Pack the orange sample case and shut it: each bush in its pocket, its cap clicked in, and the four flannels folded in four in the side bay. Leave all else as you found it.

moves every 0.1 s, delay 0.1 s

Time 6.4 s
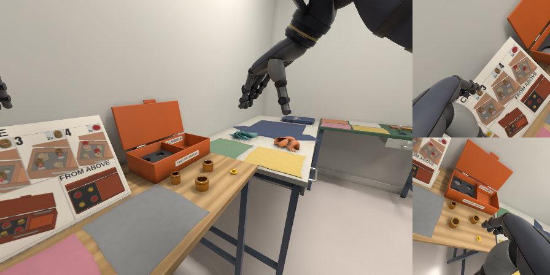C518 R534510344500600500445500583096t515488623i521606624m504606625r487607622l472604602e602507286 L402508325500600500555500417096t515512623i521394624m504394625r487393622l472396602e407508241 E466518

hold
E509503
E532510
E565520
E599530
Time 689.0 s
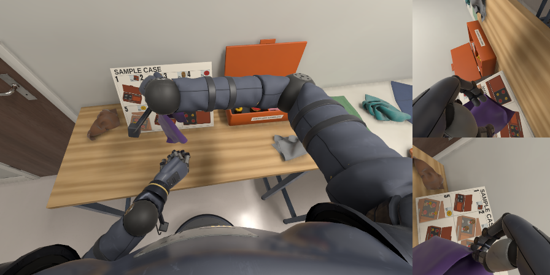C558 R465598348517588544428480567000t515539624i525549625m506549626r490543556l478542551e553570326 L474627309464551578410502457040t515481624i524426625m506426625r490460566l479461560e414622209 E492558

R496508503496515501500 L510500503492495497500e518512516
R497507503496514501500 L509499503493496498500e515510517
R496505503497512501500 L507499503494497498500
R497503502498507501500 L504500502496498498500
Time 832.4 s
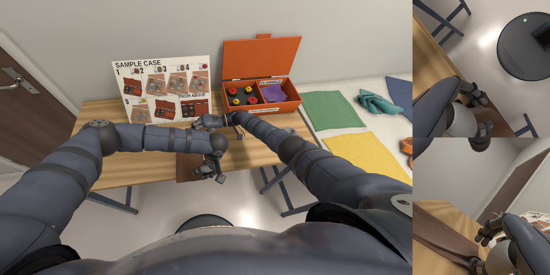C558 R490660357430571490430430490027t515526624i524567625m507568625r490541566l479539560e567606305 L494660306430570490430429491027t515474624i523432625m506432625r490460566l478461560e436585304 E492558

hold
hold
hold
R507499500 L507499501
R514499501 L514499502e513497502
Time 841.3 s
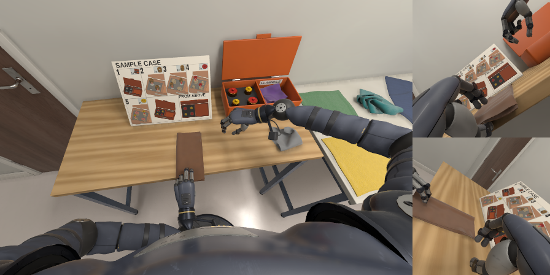C558 R526640346470595506407469520026t515526624i524567625m507567625r490540566l479539560e620578291 L484666306492558581506582443028t515475624i523432625m506433625r490460566l479461559e417624250 E492558

L501500498t500497500i500504500m500505500
L501500498t500497500i500505500m500505500
L500500498t500497500i500504500m500505500
L500500497t500497500i500505500m500505500
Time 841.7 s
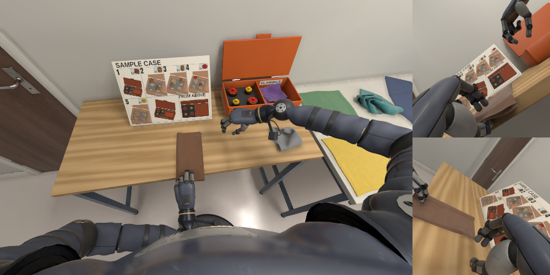C558 R526640346470595506407469520026t515526624i524567625m507567625r490540566l479539560e620578291 L484666305492558581506582443019t515472624i524437625m506439625r490460566l479461559e417624249 E492558

L500500497t500497500i500505500m500505500
L500500498t500497500i500505500m500505500
L500500498t500496500i500505500m500505500
Lt500496500i500505500m500505500
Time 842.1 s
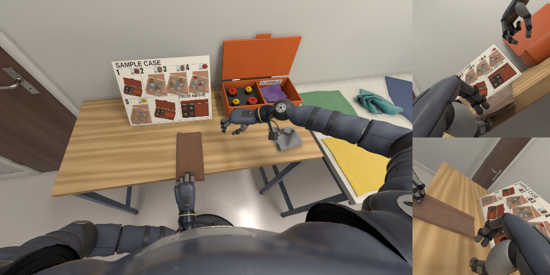C558 R526640346470595506407469520026t515526624i524567625m507567625r490540566l479539560e620578291 L485666305492557581506582443010t515469624i524443625m506445625r490460566l479461559e417624249 E492558

Lt500496500i500505500m500505500
Lt500496501i500505500m500505500
Lt499496500i500506499m500506499
Lt500494500
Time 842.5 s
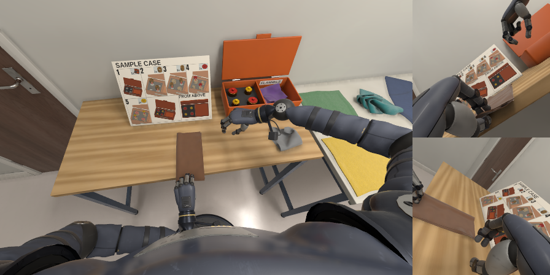C558 R526640346470595506407469520026t515526624i524567625m507567625r490540566l479539560e620578291 L485666304492557581506582443003t515466625i524448626m507449627r490460566l479461559e417624249 E492558

Lt500492499m499503498
Lt500489497i498505499m499507497
Lt502473489i496513495m498515492r500499498l500499498
Lt505460478i493520490m497522486r500500497l501500497
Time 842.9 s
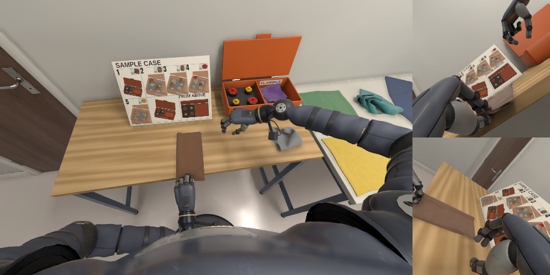C558 R526640346470595506407469520026t515526624i524567625m507567625r490540566l479539560e620578291 L484666304492557582506582443000t515465625i524450626m507449627r490460566l479461559e417624249 E492558

Lt506455474i492521489m496524484
Lr500500497l501499498
Lm497523485r500500497l501500498
Li492521489l500500498
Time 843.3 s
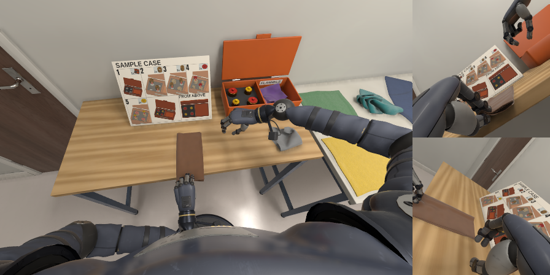C558 R526640346470595506407469520026t515526624i524567625m507567625r490540566l479539560e620578291 L485665304492557582506582444000t515462625i524451625m507450626r490460562l479460556e417624249 E492558

L500500496498500500500t506458475r500500497l500500498
L501496491496500500500l500500498e496499500
L501492487495500500500r500499497l500499498
L502487486495500499500l500499498
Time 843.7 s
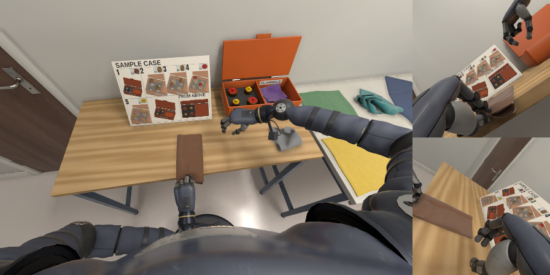C558 R526640346470595506407469520026t515526624i524567625m507567625r490540566l479539560e620578291 L485664302492560580505580441000t515462624i524452625m506451626r491460559l479460553e416623248 E492558

L502486485495500499500
L502485485495500500500r499499499l500499499
L502485485494500500500r499499499l500499499
L502485485493500499500e494500484
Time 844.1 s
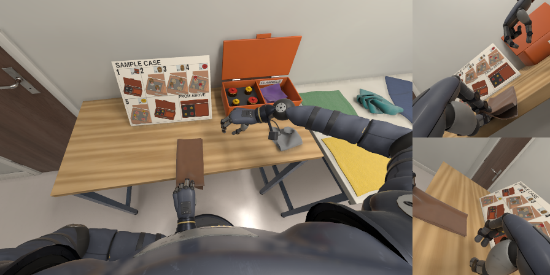C558 R526640346470595506407469520026t515526624i524567625m507567625r490540566l479539560e620578291 L486658295492566575506575435000t515462624i524452625m506451626r490459557l479459552e413623246 E492558

L501485486493500499500r500499499e494500482
L501484485493500499500
L502484486493500499500r500498499
L502485486493500499500e499501488
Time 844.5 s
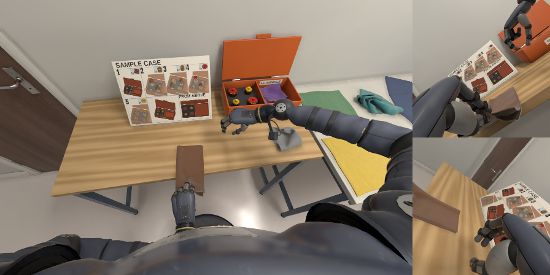C558 R526640346470595506407469520026t515526624i524567625m507567625r490540566l479539560e620578291 L486652289493574567507568427000t515462624i524452625m506451626r490458556l478458551e411623240 E492558

L502487488493500500500e500502482
L502488489494500500500e501502483
L501492493
L500497497499500499500
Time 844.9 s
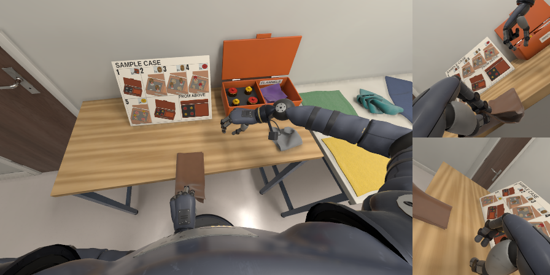C558 R526640346470595506407469520026t515526624i524567625m507567625r490540566l479539560e620578291 L487646284494580560507560421000t515462624i524452625m506451626r490457556l478458551e411624234 E492558

hold
hold
hold
hold
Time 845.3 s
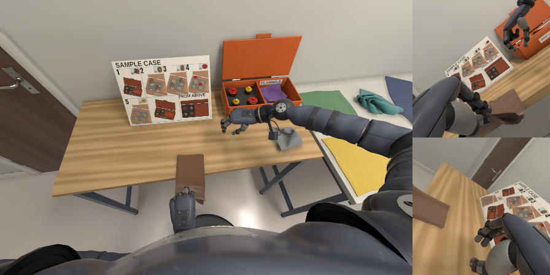C558 R526640346470595506407469520026t515526624i524567625m507567625r490540566l479539560e620578291 L487646283494580560508560420000t515462624i524452625m506451626r490457556l478458551e411623234 E492558

L500497506496500500500
L499495513492500500500
L497494519490500499500
L497494520489500499500
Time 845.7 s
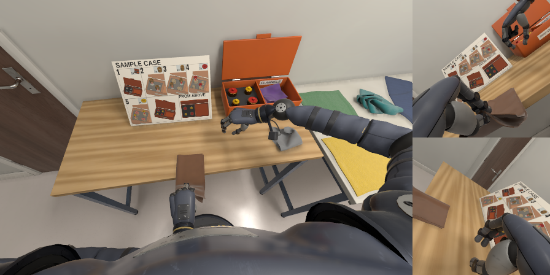C558 R526640346470595506407469520026t515526624i524567625m507567625r490540566l479539560e620578291 L487645288495585552508552415000t515462624i524452625m506451626r490457556l478458551e410623236 E492558

L497493521487500499500e500498516
L497493521485500499500e502498519
L497493522485500498500e503498520
L498494522484501498500
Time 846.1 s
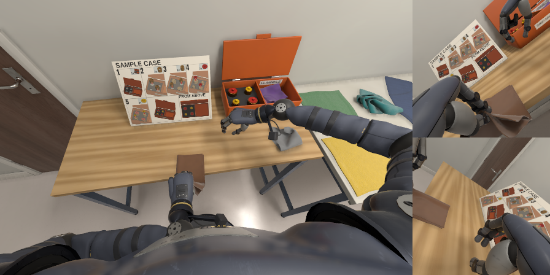C558 R526640346470595506407469520026t515526624i524567625m507567625r490540566l479539560e620578291 L486643296496594533509534406000t515462624i524452625m506451626r490457556l478458551e411622244 E492558

L498495521484501499500
L498496521483501499500
L498499520483501499500
L498501518483501498500
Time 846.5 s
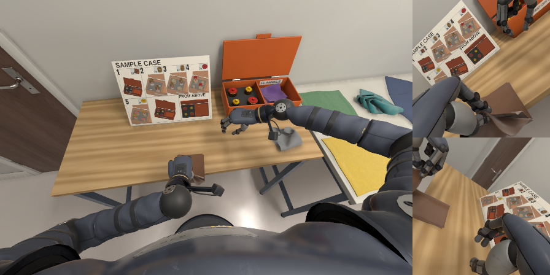C558 R526640346470595506407469520026t515526624i524567625m507567625r490540566l479539560e620578291 L485642304498600509508509401000t515461624i524452625m506451626r490457556l478458551e414622252 E492558

L498502517483500498500
L499503517483500499500
L499504517484501499500e510495521
L499504517484501499500e509494521
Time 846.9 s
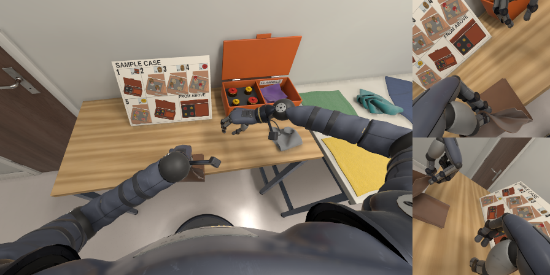C558 R526640346470595506407469520026t515526624i524567625m507567625r490540566l479539560e620578291 L484643310501599485507485401000t515461624i524452625m506451626r490457556l478458551e418621260 E492558

L498505517483500499500
L499507516483500499500
L499509516483500499500
L499510515484500498500
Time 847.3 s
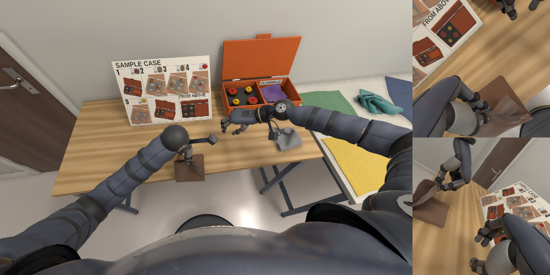C558 R526640346470595506407469520026t515526624i524567625m507567625r490540566l479539560e620578291 L484646317502592460506460408000t515461624i524452625m506451626r490457556l478458551e423619268 E492558

L499512515484500499500e507491520
L498513514484500499500e503486524
L498514514484500499500e502484525
L499515513484500499500e504484523
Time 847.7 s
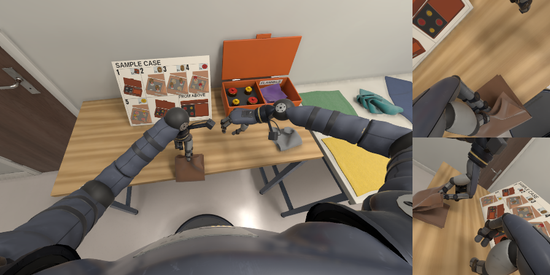C558 R526640346470595506407469520026t515526624i524567625m507567625r490540566l479539560e620578291 L484651322503579439505439421000t515461624i524452625m506451627r490457556l478458551e426614277 E492558

L499517511486500499500e505486520
L500518509489500499500e504488517
L500518507491500499500e503488515
L499515506493499499500e503489512
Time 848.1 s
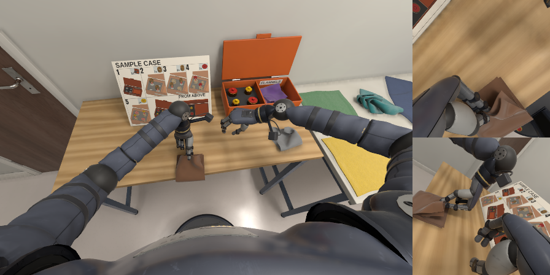C558 R526640346470595506407469520026t515526624i524567625m507567625r490540566l479539560e620578291 L483658325504567426504425433000t515461624i524452625m506451627r490457556l478458551e428608285 E492558

L499509503e502494507
L499503501499500500500
hold
hold
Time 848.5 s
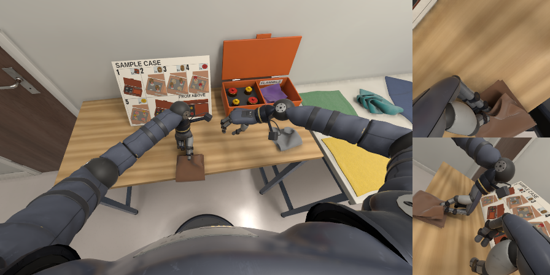C558 R526640346470595506407469520026t515526624i524567625m507567625r490540566l479539560e620578291 L483660326505564423504423436000t515461624i524452625m506451627r490457556l478458551e428606287 E492558

L501499499t506460477
Lt504471485i496511494m498513490r500501502l500501501e496497502
L500498498t501494497i499494500m500495497r500502505l501501503
Lt500512500i500483501m500483498r500504507l501502507e494495503
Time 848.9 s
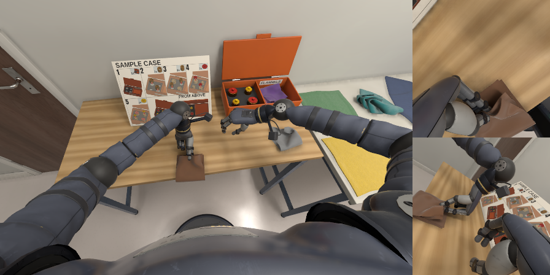C558 R526640346470595506407469520026t515526624i524567625m507567625r490540566l479539560e620578291 L483659326505564423504423436000t515460623i526450625m507448626r490458558l478459552e427605288 E492558

L500498498t500516501i498481500m499482499r500502507l500501505
L500498499t500519501i498483499m499484500r500501505
L500498498t500508501i499493500m500494501r500499503l500500502
L500498498t500501500r500500502e496496502
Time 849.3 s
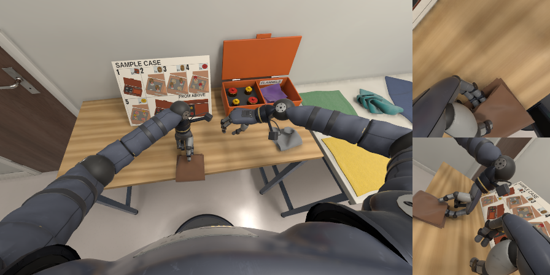C558 R526640346470595506407469520026t515526624i524567625m507567625r490540566l479539560e620578291 L483659325505564423504423436032t515476624i523430625m506430625r490460565l478460557e426604288 E492558

L500498498i500502500m500502500e494494504
L500498499l500500501e495494504
Li500501500m500501500
hold
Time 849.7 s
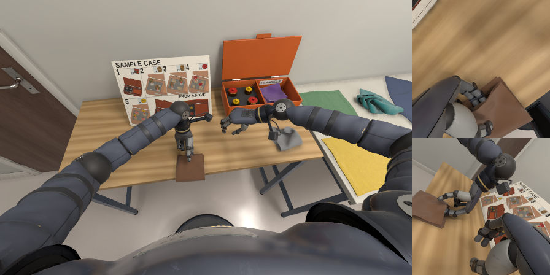C558 R526640346470595506407469520026t515526624i524567625m507567625r490540566l479539560e620578291 L483658325505564423504423436028t515475624i523432625m506431625r490460566l478461559e424602289 E492558

hold
L499499505501500500500
L499498511
L499496517501500500500
L499495519502500500500
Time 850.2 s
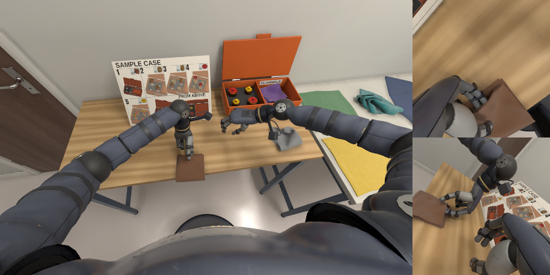C558 R526640346470595506407469520026t515526624i524567625m507567625r490540566l479539560e620578291 L483658328505565424504424436028t515475624i523432626m506431625r490460566l478461559e426601291 E492558

L498494519504500500500
L496492516505501500500
L493487512507502501500
L491484507509503501500
